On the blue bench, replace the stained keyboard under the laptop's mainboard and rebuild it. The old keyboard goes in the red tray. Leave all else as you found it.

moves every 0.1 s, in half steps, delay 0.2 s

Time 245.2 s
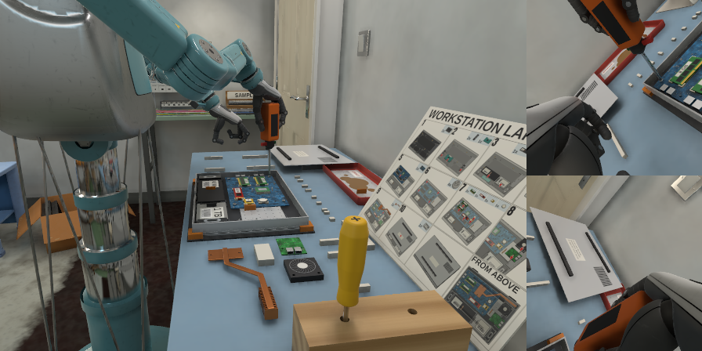C517 R500539506508600499579494561036t514519624i521570625m505571625e464498419 L469561535501600500400501493028t516483607i516423608m506457574e391494580

hold
hold
hold
hold
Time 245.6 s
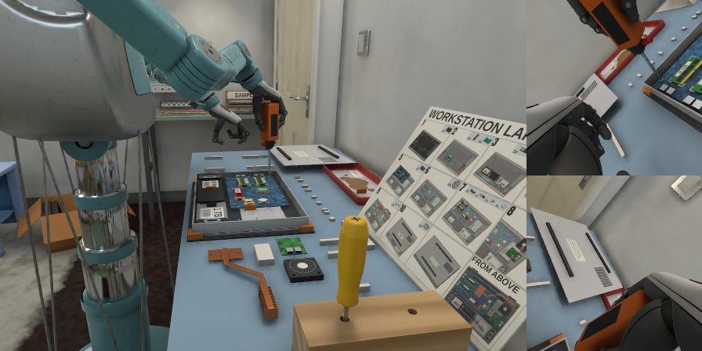C517 R500539506508600499579494561036t514519624i520570625m504571625e464499419 L469561535501600500400501493028t516483607i516423608m506457574e391494580

hold
hold
hold
hold
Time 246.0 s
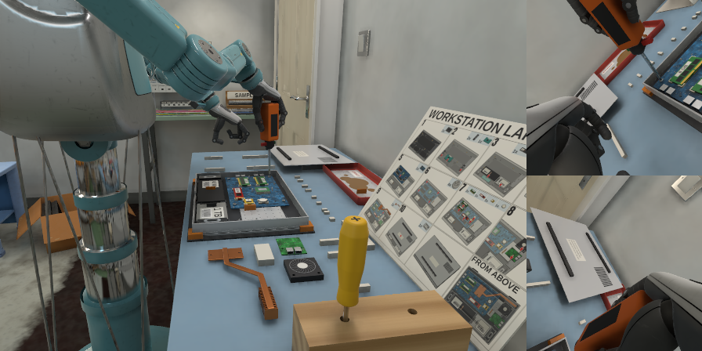C517 R500539506508600499579494561036t514519624i520570625m504571625e464499419 L469561535501600500400501493028t516483607i516423608m506457574e391494580

hold
hold
hold
hold
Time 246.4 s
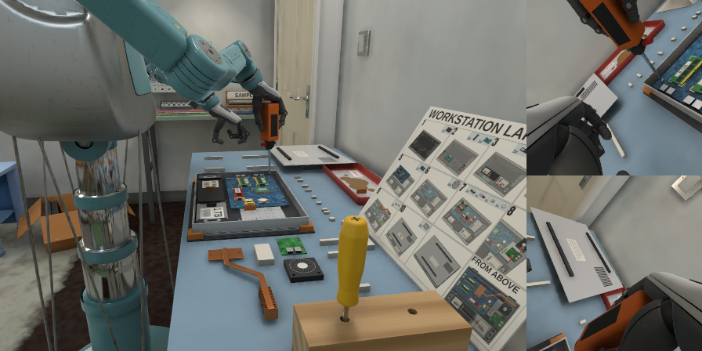C517 R500539506508600499579494561036t514519624i520570625m504571625e464499419 L469561535501600500400501493028t516483607i516423608m506457574e391494580

Rt505530492m500490497
hold
hold
hold
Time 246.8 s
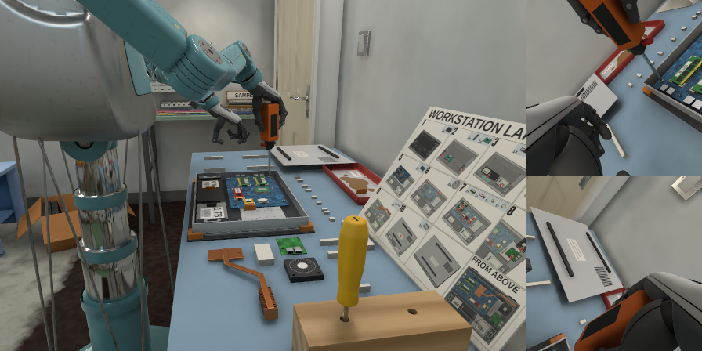C517 R500540506508600499579494561036t515519624i520570625m504571625e464499419 L469561535501600500400501493028t516483607i516423608m506457574e391494580

hold
hold
hold
hold
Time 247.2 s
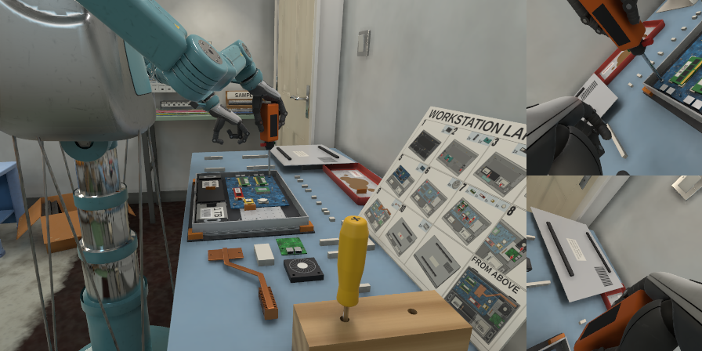C517 R500540506508600499579494561036t516519624i520570625m504571625e464499419 L469561535501600500400501493028t516483607i516423608m506457574e391494580

hold
hold
hold
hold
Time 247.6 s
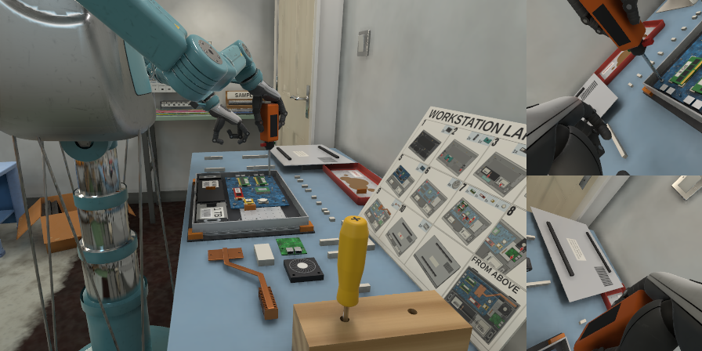C517 R500540506508600499579494561036t516519624i520570625m504571625e464499419 L469561535501600500400501493028t516483607i516423608m506457574e391494580

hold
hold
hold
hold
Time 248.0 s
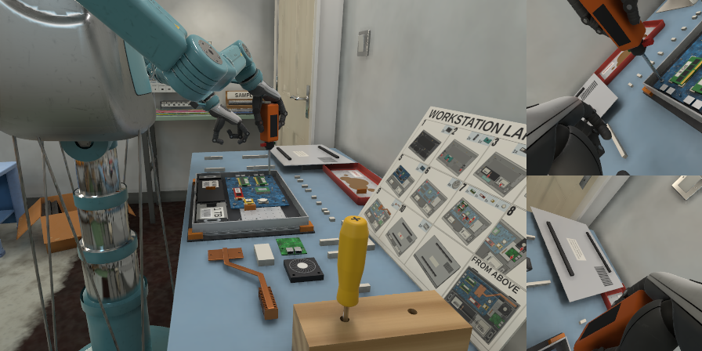C517 R500540506508600499579494561036t516519624i520570625m504571625e464499419 L469561535501600500400501493028t516483607i516423608m506457574e391494580

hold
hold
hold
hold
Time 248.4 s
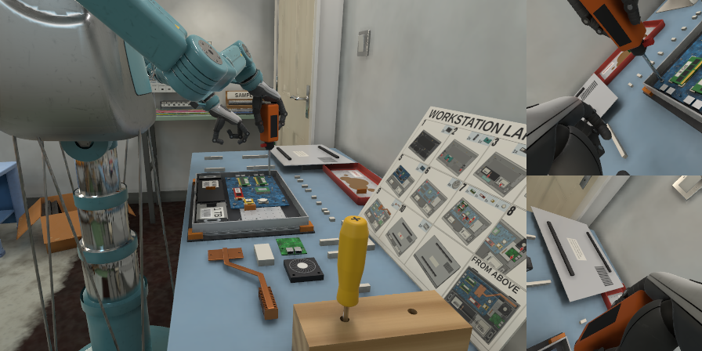C517 R500540506508600499579494561036t515519624i521570625m504571625e464499419 L469561535501600500400501493028t516483607i516423608m506457574e391494580

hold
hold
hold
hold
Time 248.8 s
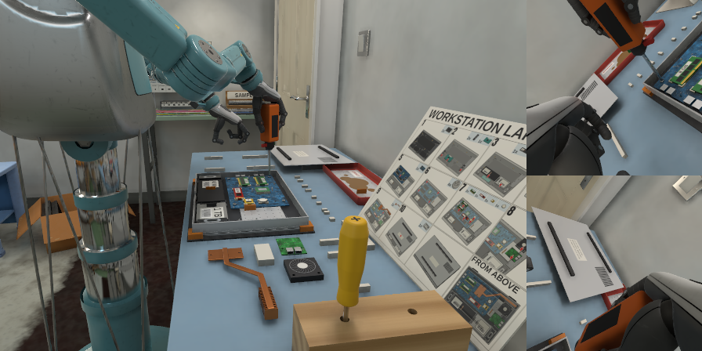C517 R500540506508600499579494561036t512519624i521570625m504572625e464499419 L469561535501600500400501493028t516483607i516423608m506457574e391494580

Rt512529492i499482494m499487496
Rt515530492
Rt518530492m499486496
hold
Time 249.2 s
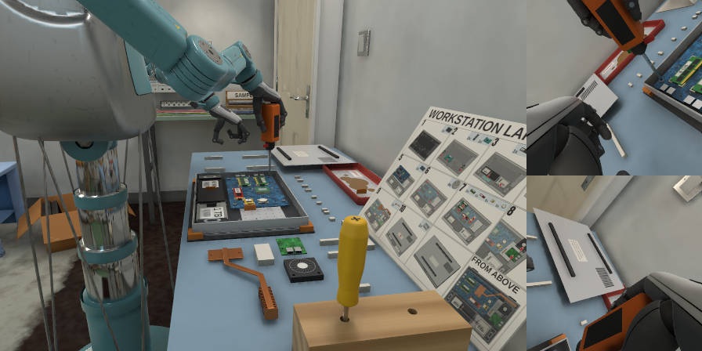C517 R500540506508600499578494562036t506520623i521568625m505573625e464499419 L469561535501600500400501493028t516483607i516423608m506457574e391494580

Rt520531492
Rt521531492
Rt522531491
hold
Rt523532491m498486496
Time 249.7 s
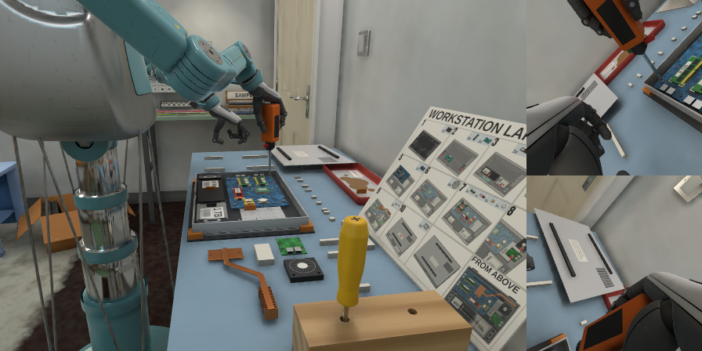C517 R500540506509600499578494563036t505519623i521567624m505573625e464499419 L469561535501600500400501493028t516483607i516423608m506457574e391494580

hold
hold
R500504494498498502500
R500498494498486502500
R500494494500478502500
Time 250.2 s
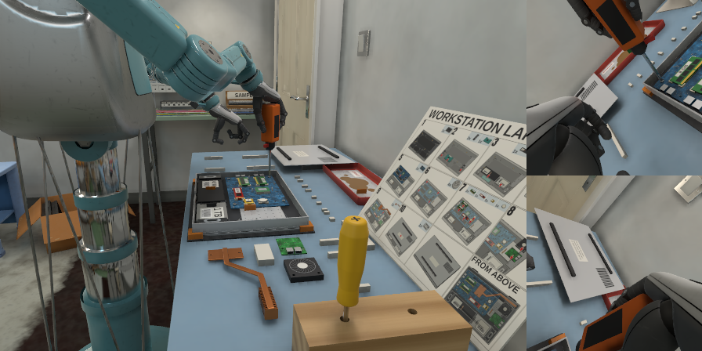C517 R500540506509600499578494563036t506519624i521567624m504573625e464499419 L469561535501600500400501493028t516483607i516423608m506457574e391494580

R500490496502474502500
R500490498502472500500
R500490500500472500500
R498490500500470500500t514531490m500489496
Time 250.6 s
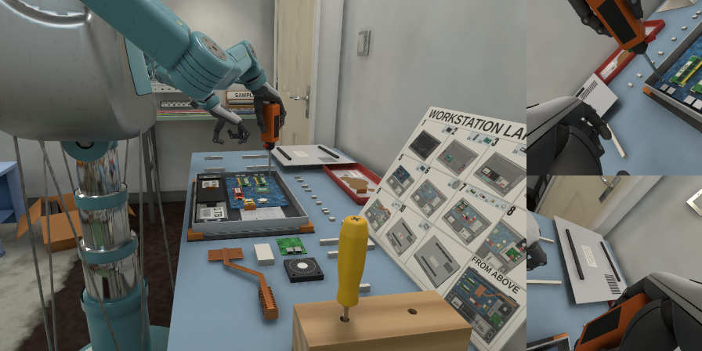C517 R500540505508600499568495573037t512519624i521569625m504572625e467497415 L469561535500600500400501493028t516483607i516423608m506457574e391494580

R498492500502470500500e519480485
R500492500502470500500i499481494m500492497
R500492500502472500500
R500492500502474502500t503530491i499480494m501494498
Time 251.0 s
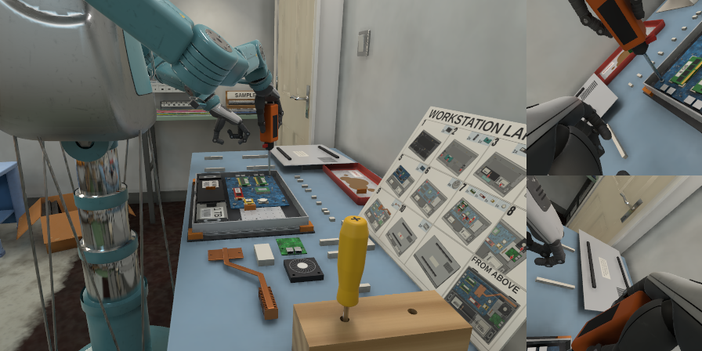C517 R500540505508600501546495589035t522519625i521570625m503569625e470494412 L469561535500600500400501493028t516483607i516423608m506457574e391494580

R500492498500480502500t500530491
R500492498500486500500t497529492
hold
Rt494529492
